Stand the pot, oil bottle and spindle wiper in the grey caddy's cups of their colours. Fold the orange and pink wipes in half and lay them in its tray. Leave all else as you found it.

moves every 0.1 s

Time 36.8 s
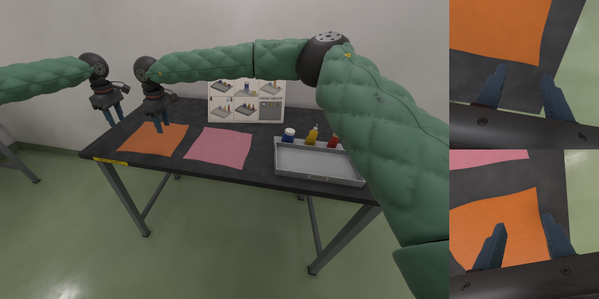C539 R438596399501600500480500402046e558523360 L387596409500600499480500402044e325540299

R500508519500499500500 L502508516500499500500
R500513531500497500500 L505514527500498500500
R501516538500497500500 L506516534500497500500
R502517540500497501500 L506517534501497501500e523504533
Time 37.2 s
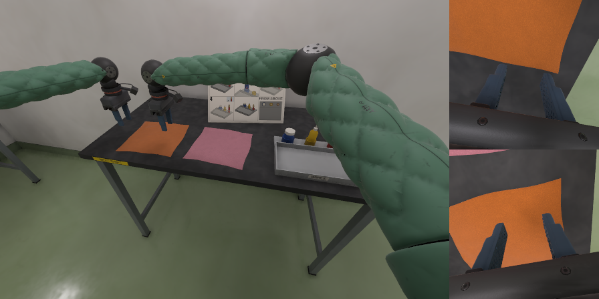C539 R438602413501600500483500401046e554529360 L389602422501600499483499401044e330541307

R502515537 L505515531
R501511527501498500500 L504509522501499500500
R501506517 L503506514501499500500
R501502507 L502501506
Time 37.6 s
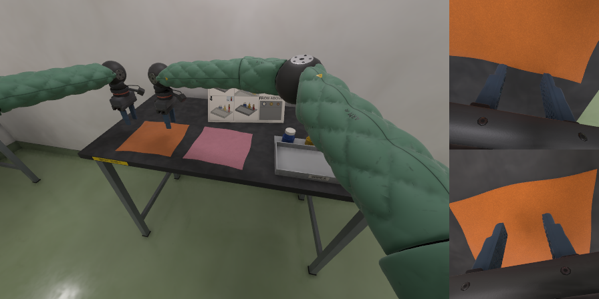C539 R438607423500600500485500401046e549535360 L390607430500600500485500401044e336542315

hold
hold
hold
hold
hold
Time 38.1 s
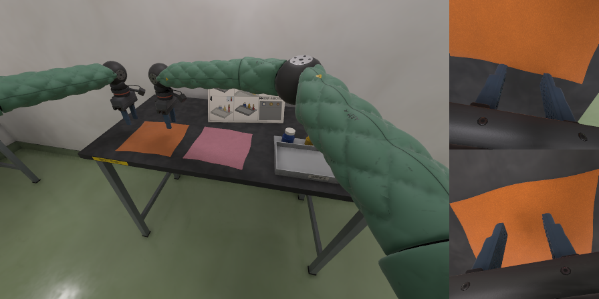C539 R438607424500600500485500401046e548535361 L390607431500600500485500401044e336542315

R500498499 L500499499
hold
R500498498 L500498499
hold
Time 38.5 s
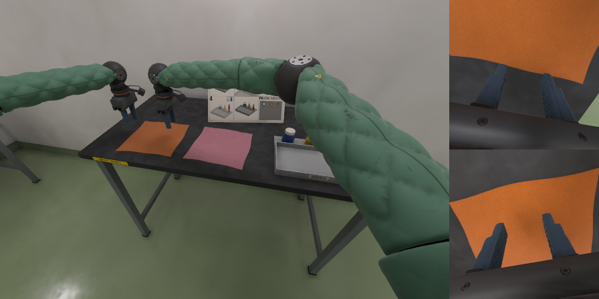C539 R438607424500600500485500401046e548535361 L390607431500600500485500401044e336542315

hold
hold
R501510500 L501510498
R502523500 L502523499500499500500
R502534500500499501500 L502533500e508513511
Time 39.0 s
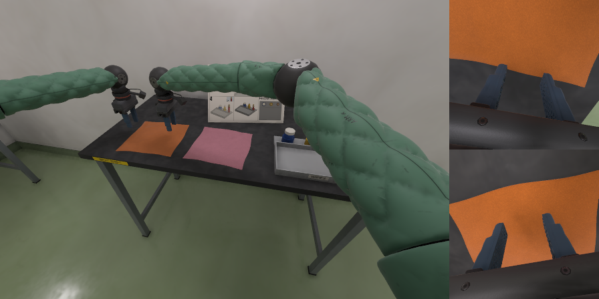C539 R438612424500600500485500401046e548538361 L390612431500600500486500401044e336544316

R502534501 L502533500
R502528500 L502526499
R501517499 L501517498
R501512498 L501511498
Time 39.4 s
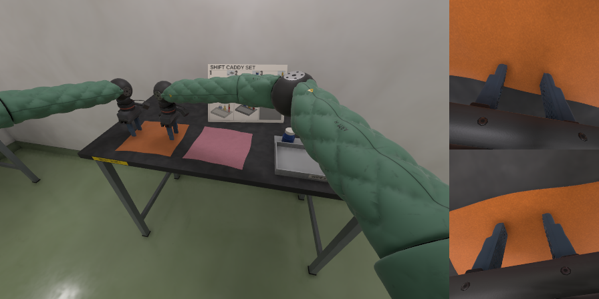C539 R438625424500600500486500401046e548545361 L390624431500600500486500401044e337547317

R502509498 L501510498
R501505499
R501503499500500500497 L501503499
hold
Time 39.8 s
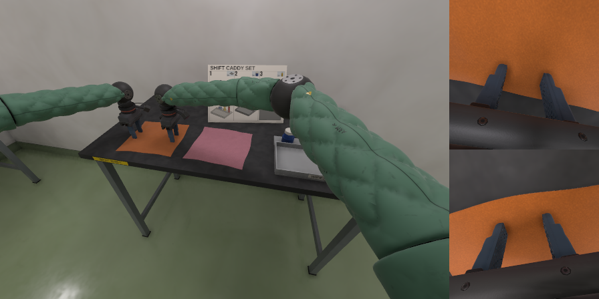C539 R438627425499600500486500401046e547547362 L390626432500600500486500401044e337549318

R501503499500500500492 L501503499500500500492
hold
R501503500500500500492
L501503499500500500492
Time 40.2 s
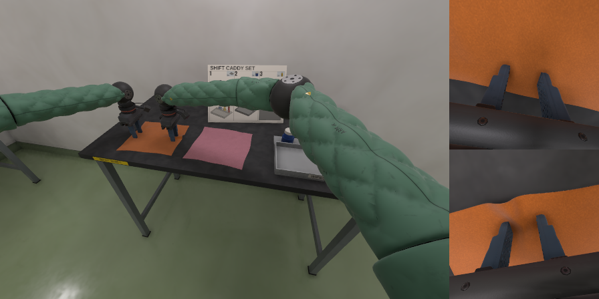C539 R438627425500600500486500401032e547547362 L390626432500600500486500401037e337549318

R501503500500500500492
L501503499500500500492
R501503499500500500492
L501503499500500500492
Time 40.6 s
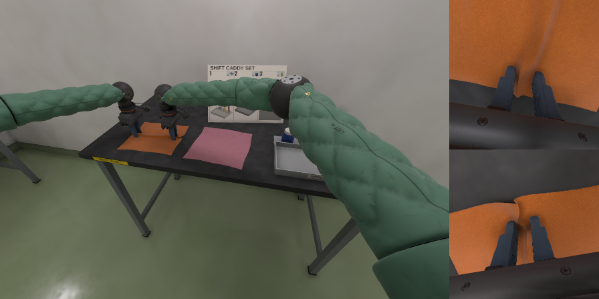C539 R438627425500600500486500401017e546547362 L390626432500600500486500401023e337549318

R501503498500500500492
L501503499500500500493
R501503498500500500496
L501503499500500500496
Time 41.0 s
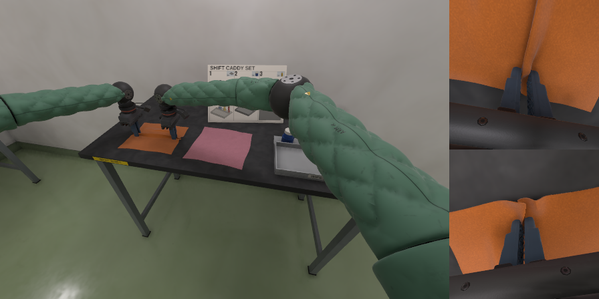C539 R438626425500600500486500401004e546547362 L390626432500600500486500401010e337549318

R502503498500500500497
L500503499500500500497
hold
hold
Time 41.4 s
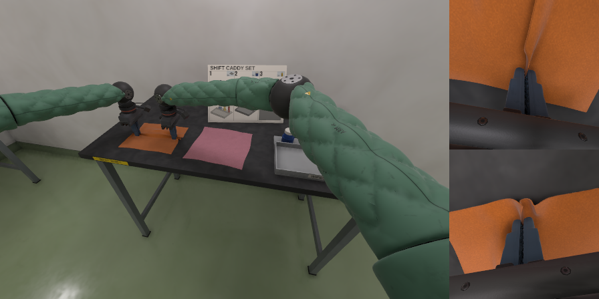C539 R438626425500600500486500401002e547547362 L390626432500600500486500401002e337549318

R502497498 L500497499
R502486498 L500486499
R502471499 L500471499e503493503
R502457498 L501457498e504487504
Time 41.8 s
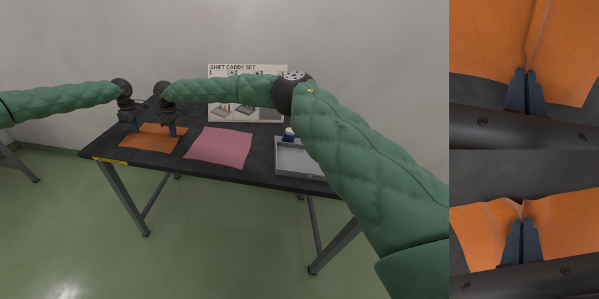C539 R438622424500600500486500401002e548543361 L391622431500600500486500401002e337547316

R502451497 L501451497e505486505
R502454497 L501451497e506486506
R502454499 L501452499
R502455500 L501453500
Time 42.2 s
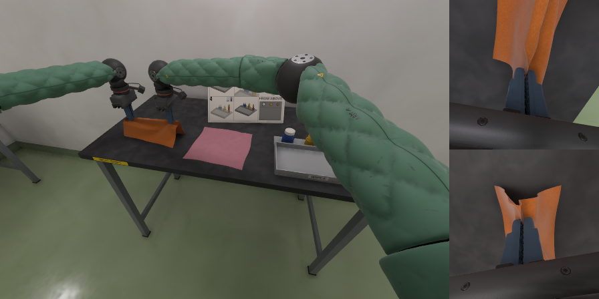C539 R438602424500600500486500401002e549533361 L391602431500600500486500401002e336540316

R507458498 L506456499
R515457496 L514457497e511487511
R528466494e517485498 L527465494e513488512
R543476491 L541475492500500500500e517491518
